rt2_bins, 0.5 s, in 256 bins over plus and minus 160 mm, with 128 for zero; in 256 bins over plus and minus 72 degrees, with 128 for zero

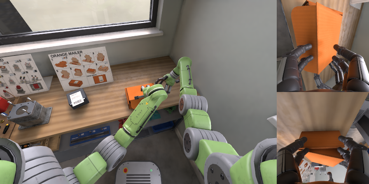R 625 -166 929, -12 49 -86, -97 -23 0, 84, tips 18 -50 147, 18 50 147, -18 51 146, -18 -50 146. L 540 -51 978, 58 14 -80, 78 19 59, 58, tips 19 36 147, 18 -38 147, -18 -36 146, -18 36 147. Base. Head 0 52. Camera 106 -2 1566, 62 0 -79, 0 -100 0

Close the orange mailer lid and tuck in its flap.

0 128 128 128 128 128 128 85 128 128 128 128 128 128 128 127 128 128 128 128 144 132 136 126 135 128 144 128 128 128 128 127 127 128 128 128 128 128 128 128 128 128 128 128
